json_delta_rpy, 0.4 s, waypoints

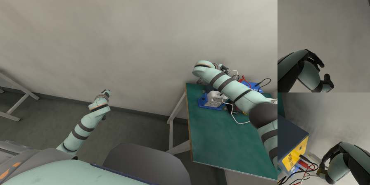R 635 -369 968, -16 -94 -31, 98 -17 2, 0, tips 14 32 91, 16 44 92, 5 38 53. L 401 340 879, 27 82 -51, -91 38 14, 12, tips 14 -22 90, 14 -57 92, 5 -36 62. Base. Head 14 49. Camera 121 19 1381, 56 16 -81, 24 -97 -2

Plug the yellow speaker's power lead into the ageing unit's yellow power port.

{"right": {"position": {"x": 0.1, "y": 0.2, "z": -10.0}, "rotation": {"roll": 0.0, "pitch": 0.1, "yaw": -0.8}, "thumb": {"thumb_x": 3.0, "thumb_y": 18.0, "thumb_z": -12.1}, "index": {"index_x": 3.8, "index_y": -17.0, "index_z": -14.0}, "middle": {"middle_x": -0.1, "middle_y": -0.2, "middle_z": 1.2}}, "left": {"position": {"x": -0.2, "y": 0.3, "z": 0.0}, "rotation": {"roll": -0.3, "pitch": -0.1, "yaw": 0.1}, "grip": 0.16, "thumb": {"thumb_x": 0.0, "thumb_y": 0.2, "thumb_z": 0.0}, "index": {"index_x": 0.0, "index_y": 0.2, "index_z": 0.0}, "middle": {"middle_x": 0.0, "middle_y": 0.0, "middle_z": 0.1}}, "base": {"forward": 0.2, "left": 0.9, "turn_left": 0.0}, "head": {"pan": -0.7, "tilt": -0.2}}
